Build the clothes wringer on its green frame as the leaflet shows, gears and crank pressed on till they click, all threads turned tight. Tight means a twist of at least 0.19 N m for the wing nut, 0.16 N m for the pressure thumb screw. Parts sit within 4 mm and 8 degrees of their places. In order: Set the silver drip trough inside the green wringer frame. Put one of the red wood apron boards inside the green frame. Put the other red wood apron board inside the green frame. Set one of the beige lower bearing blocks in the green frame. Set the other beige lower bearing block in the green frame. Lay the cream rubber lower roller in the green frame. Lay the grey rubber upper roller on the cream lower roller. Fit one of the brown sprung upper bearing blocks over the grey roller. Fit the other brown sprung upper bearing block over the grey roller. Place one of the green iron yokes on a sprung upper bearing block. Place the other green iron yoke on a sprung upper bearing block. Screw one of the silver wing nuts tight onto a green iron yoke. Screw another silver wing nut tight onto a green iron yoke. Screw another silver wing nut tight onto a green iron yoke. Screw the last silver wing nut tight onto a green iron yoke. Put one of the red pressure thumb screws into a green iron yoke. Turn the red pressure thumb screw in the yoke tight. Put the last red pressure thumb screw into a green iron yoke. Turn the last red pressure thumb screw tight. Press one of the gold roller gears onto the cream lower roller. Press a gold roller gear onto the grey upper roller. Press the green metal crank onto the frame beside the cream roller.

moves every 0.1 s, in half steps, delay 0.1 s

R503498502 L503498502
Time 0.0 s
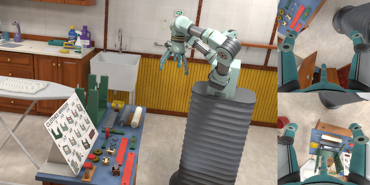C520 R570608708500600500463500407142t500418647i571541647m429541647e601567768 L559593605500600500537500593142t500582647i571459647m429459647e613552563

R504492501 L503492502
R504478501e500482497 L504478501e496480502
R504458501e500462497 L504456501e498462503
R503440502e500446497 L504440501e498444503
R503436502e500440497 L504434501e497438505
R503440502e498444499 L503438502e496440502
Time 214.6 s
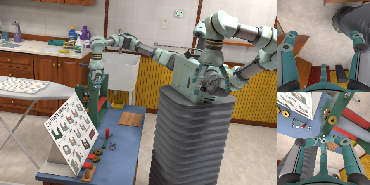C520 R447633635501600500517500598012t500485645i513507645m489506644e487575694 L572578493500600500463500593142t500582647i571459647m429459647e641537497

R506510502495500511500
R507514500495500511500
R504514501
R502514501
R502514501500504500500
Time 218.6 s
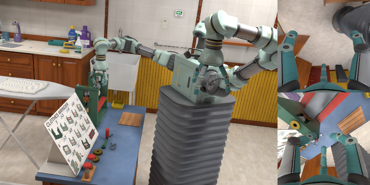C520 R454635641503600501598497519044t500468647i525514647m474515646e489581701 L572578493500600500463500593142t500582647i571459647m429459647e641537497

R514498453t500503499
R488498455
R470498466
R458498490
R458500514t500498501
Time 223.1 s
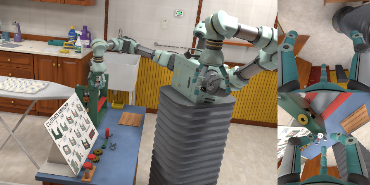C520 R451636634504600501598496520042t500471647i525514647m474515646e485581694 L572579492500600500463500593142t500582647i571459647m429459647e640537497

R498498533
R500500532
hold
hold
Rt500502499
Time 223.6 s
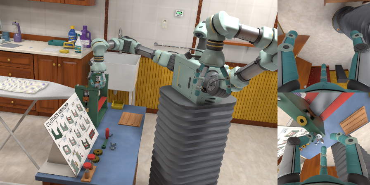C520 R451635636504600501597496523044t500468647i525514647m474515646e487581697 L573579491500600501463500593142t500582647i571459647m429459647e641537498

hold
Rt500503499
Rt500504499
R497500518i499500500
R495498504t500505498i495497498m505497498
R495492494t500510497i489494496m510494496
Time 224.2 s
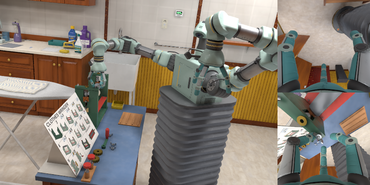C520 R451636636504600501597496523043t500468647i524514647m475514646e487581697 L572579492500600500463500593142t500582647i571459647m429459647e641537498

R497478490500504500500t500514495i485491493m515491493
R509470487500498500500t500511496i490494495m510494496
R533480472499484502500t500507498i498499500m503499500
R550510450499470502500t500495503i512507506m490506506
R558552426499452502500
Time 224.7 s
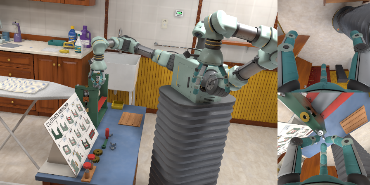C520 R453633633504600501596496526016t500480643i512507642m487507642e486579694 L572578493500600500464500593142t500582647i571459647m429459647e640537497

R555584409499442502500t500495502
R553602398497434500500
R552608397496432502500m498501500
R553608398496432502500
R555608399496432502500
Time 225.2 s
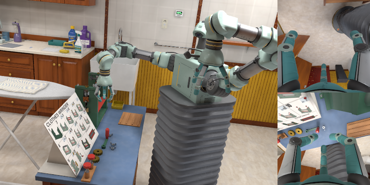C520 R464652612502600501576498565036t500474646i523513647m477513647e481588682 L572579492500600500463500593142t500582647i571459647m429459647e640537497

R556608397496432502500
R554608396496432502500
R553608398496432502500
R552606400499434502500
R550604406499436502500
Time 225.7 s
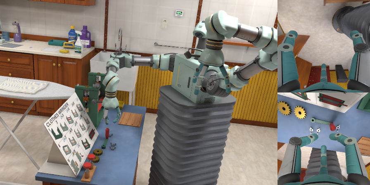C520 R475675590501600500535500594037t500474646i523513647m477513647e477601661 L572579492500600500463500593142t500582647i571459647m429459647e641537497

R542594420498446503500
R529582445496462502500
R517560473497480500500
R507534490
hold
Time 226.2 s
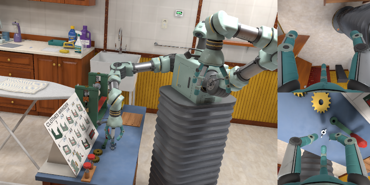C520 R481694576500600500504500600037t500474646i523513647m477513647e480613644 L572579492500600500463500593142t500582647i571459647m429459647e641537497

hold
R500498503
hold
R500508503
R499534504502500501500
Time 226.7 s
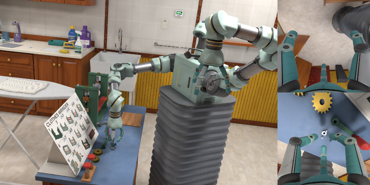C520 R482695575500600499504501600037t500474646i523513647m477513647e480614643 L572579492500600500463500593142t500582647i571459647m429459647e641537497

R499558504
R499568504
R499556502
R500532503
hold
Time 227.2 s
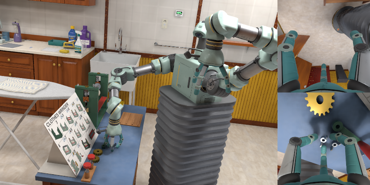C520 R481706576500600500504500600037t500474646i523513647m477513647e482621641 L572579492500600500463500593142t500582647i571459647m429459647e641537497

hold
hold
hold
Rt500506500i495497500m505497500
Rt500511500i490494500m510495500
Rt500511500i490494500m510494500
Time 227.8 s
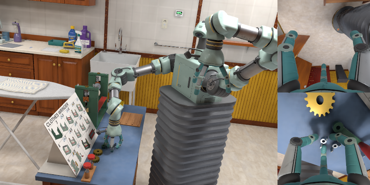C520 R481706576500600500504500600032t500477646i521512646m479512646e482622641 L572579492500600500463500593142t500582647i571459647m429459647e640537497

Rt500503499i496497498m504498498
Rt500508497i490494495m510494495
Rt500512494i485491491m515491491
R501494506i487492493m513492493
R497472510500498500500i489493494m511492494
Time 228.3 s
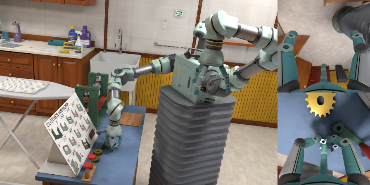C520 R481707575500600500503500600013t500485645i511507644m488508644e482622641 L572579492500600500463500593142t500582647i571459647m429459647e640537497

R484446518t500512495i490494495
R464414533500494500500
R446394548500492500500t500508496i494496497m507493496
R434380558500488500500t500507496i495496497m506493496
R429374562500488500500
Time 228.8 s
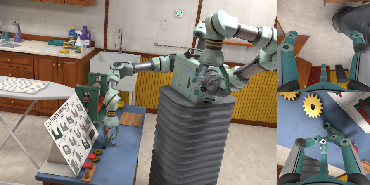C520 R474693581499600500500500600013t500485646i511507645m487508645e479613647 L572579492500600500463500593142t500582647i571459647m429459647e641537497

R425374567500488500500
R424376569500488500500
R422380572500486500500
R419384575500486500500t500509496i494495497m507493496
R417388578500488500500
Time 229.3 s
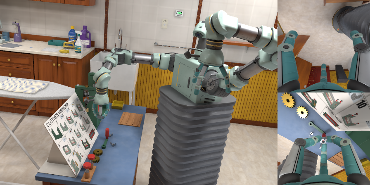C520 R458667595499600500490500600013t500485646i511507645m487507645e477594661 L572579492500600500463500593142t500582647i571459647m429459647e641537497

R416392583500488500500i494494496m507492495
R414396586500488500500t500510495m508492495
R413402591500486500500i493494496
R411408594500486500500m508492495
R413414598502486501500
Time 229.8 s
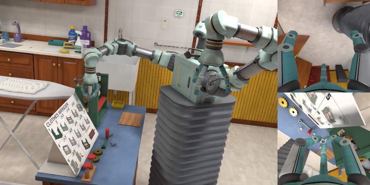C520 R440645613500600499481501598013t500485646i511507645m487507645e479580671 L572579492500600500463500593142t500582647i571459647m429459647e641537497

R413420605502488501500t500511495
R418432604502488501500i494494496m508491495
R430448595500490500500
R448472576500492500500i493493495
R470500550502494501500
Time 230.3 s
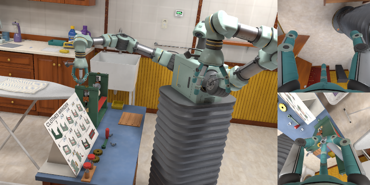C520 R422630634500600499473501596013t500484646i511506645m487507645e481573673 L572578493500600500463500593142t500582647i571459647m429459647e641537497

R486516527
R496518512
hold
Rt500510495i498496498m505493496
hold
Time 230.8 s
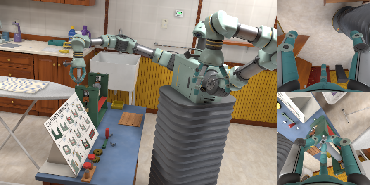C520 R419633639500600500471500596013t500484646i511506644m487507645e481575673 L572579492500600500463500593142t500582647i571459647m429459647e641537497

hold
Rm505492497
hold
R504498501
Rt500511495i496495498m506491496
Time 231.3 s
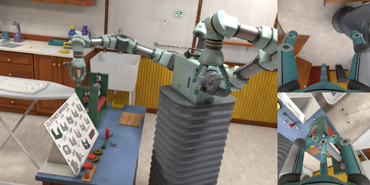C520 R419633639500600500471500596013t500484646i512507645m487507645e481575673 L572578492500600500463500593142t500582647i571459647m429459647e641537497

hold
R504496501t500512494m506491495
Ri495494497
hold
Rt500513493m507490494
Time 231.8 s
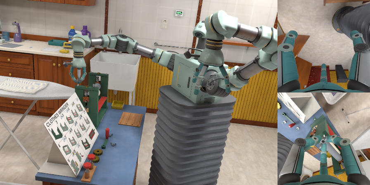C520 R419632638500600500471500596013t500484646i512506645m487507645e481575673 L572578492500600500463500593142t500582647i571459647m429459647e641537497

R500502503497500498500
R498508506496500495500i494493496
R498514506
R502516504m508489494
R503516502
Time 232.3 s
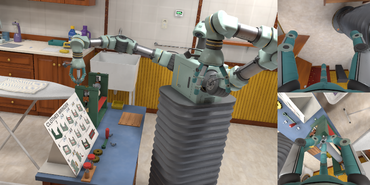C520 R419634639502600499471502596013t500485646i512506645m487507645e481576672 L572578492500600500463500593142t500582647i571459647m429459647e641537497

R503512502500502500500
R503508502500518500500
R503504502500540500500
R505502503500570500500
R505502503500592500500
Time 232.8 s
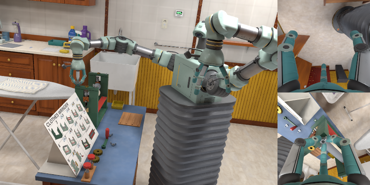C520 R419636639502600498484502599013t500485645i512506645m487507645e480577673 L572578492500600500463500593142t500582647i571459647m429459647e641537497

R505502503500606500500
R505502503500612500500
R506502502500614500500
R506502502500612500500
R506502502500586500500
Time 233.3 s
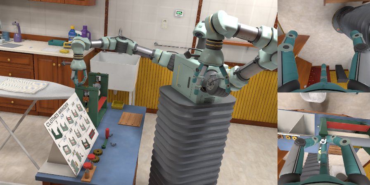C520 R419636639500600497557502582012t500484645i512506645m487507645e481578675 L572579492500600500463500593142t500582647i571459647m429459647e641537497

R503502502i495494497m508488494
hold
hold
hold
R507498505t500508496i497497498m505493496
R509496509501502498500t500501500i499499500m501499500
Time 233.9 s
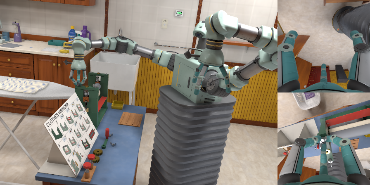C520 R419636639499600497578502562012t500484646i512505645m487507645e481578676 L572579492500600500463500593142t500582647i571459647m429459647e641537497

R511490525501506498500t500499500i501501500m499501500
R514484542501508498500t500499499i502502500m498502500
R526484550501512498500t500499499i504503500m497502500
R540488543501512498500t500499498i507504500m494504500
R552494520502512497500t500494498i510506501m491506501
